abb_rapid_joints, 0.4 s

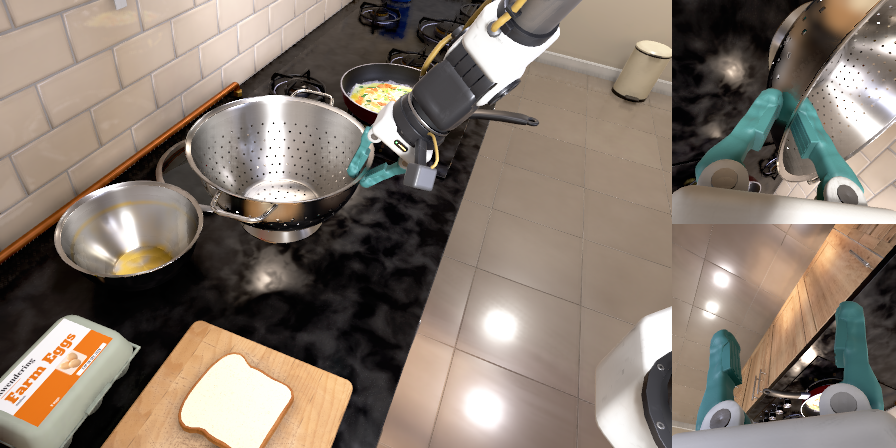R joints -31 -17 -9 142 -3 55 25, 278 -92 349, 0 0 -100, 0 100 0, 72. L joints 5 29 8 120 -70 31 25, 476 247 233, 32 42 -85, 52 68 52, 3. Torso joints 885. Camera 63 491 588, 64 -34 -69, -37 -92 10
T_ROB_R: MoveAbsJ [-31.4,-16.7,-8.8,141.5,-3.1,55.1,24.7], vmax, fine, tool0;
T_ROB_R: g_MoveTo 72.0;
T_ROB_L: MoveAbsJ [4.9,28.5,7.5,119.8,-69.8,30.6,25.2], vmax, fine, tool0;
T_ROB_L: g_MoveTo 3.4;
Set_torso [885.0];

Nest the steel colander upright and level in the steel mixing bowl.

T_ROB_R: MoveAbsJ [-31.4,-16.9,-8.8,141.6,-3.1,55.1,24.7], vmax, fine, tool0;
T_ROB_L: MoveAbsJ [16.5,35.1,6.9,106.9,-65.4,30.1,12.4], vmax, fine, tool0;
T_ROB_L: g_MoveTo 0.0;
